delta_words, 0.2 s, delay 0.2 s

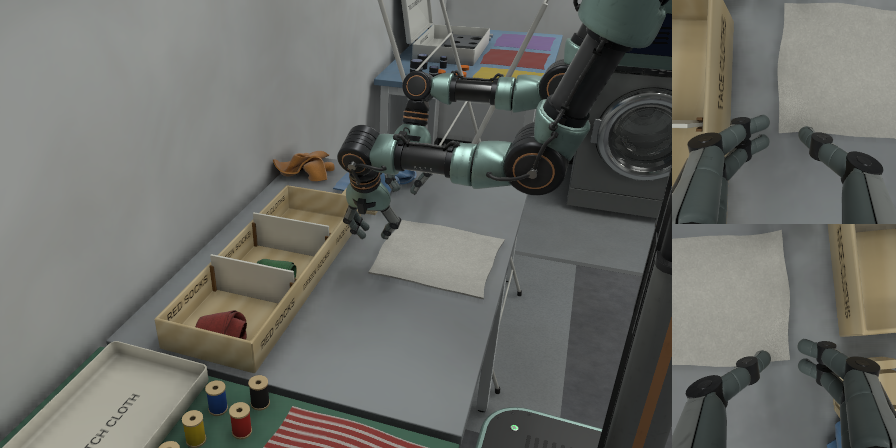R 156 693 1390, -14 93 -33, -92 0 39, 28, tips 0 -23 145, 12 22 146, -12 22 146. L 72 695 1185, 14 93 33, 92 0 -38, 30, tips 0 24 145, 12 -23 146, -12 -23 146. Base. Camera 800, -1 50 87, 100 1 0

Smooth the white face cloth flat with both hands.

R down 51 near 3 tipaway 4 tipright 1 close 5t500504500i500497500m500497500 L right 4 down 49 away 9 tipnear 4 tipleft 2 close 5t500498500i500502500m500502500 B500500500
